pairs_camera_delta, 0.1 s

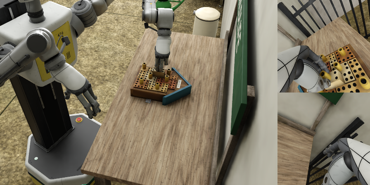R -185 32 947, 0 72 70, 82 40 -42, 104, tips 9 -10 133, 25 112 135, 7 113 135, -11 113 131. L 98 -124 1395, 1 72 69, 7 -69 72, 11, tips 16 -36 134, 25 -65 135, 7 -62 135, -11 -40 67. Camera 994, -1 -72 -70

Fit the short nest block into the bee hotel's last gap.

R: position x=+0 y=+0 z=+0 rotation rx=+0.0 ry=+0.0 rz=-0.1 | L: position x=+0 y=+4 z=+4 grip=-11 thumb thumb_x=+0 thumb_y=-8 thumb_z=-2 index index_x=-1 index_y=+6 index_z=-2 middle middle_x=+0 middle_y=+2 middle_z=-1 ring ring_x=+0 ring_y=+0 ring_z=+0
